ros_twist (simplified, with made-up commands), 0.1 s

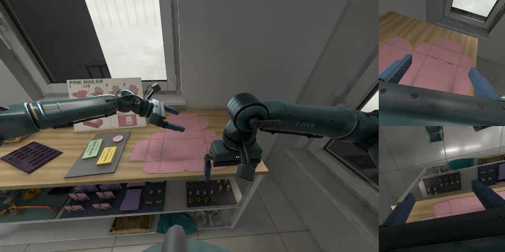R 324 -138 876, 0 0 -100, 0 100 0, 110. L 565 -4 921, 17 -84 -51, -99 -16 -6, 110. Base. Camera 117 -8 1204, 81 -7 -58, -9 -100 0

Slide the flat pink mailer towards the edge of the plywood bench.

right_twist: {linear: {x: 0.000, y: 0.000, z: 0.000}, angular: {x: 0.00, y: 0.00, z: 0.00}}
right_gripper: {position: 0.110}
left_twist: {linear: {x: 0.002, y: 0.098, z: -0.150}, angular: {x: 1.15, y: -0.88, z: -0.97}}
left_gripper: {position: 0.110}
cmd_vel: {linear: {x: 0.000, y: 0.000}, angular: {z: 0.00}}
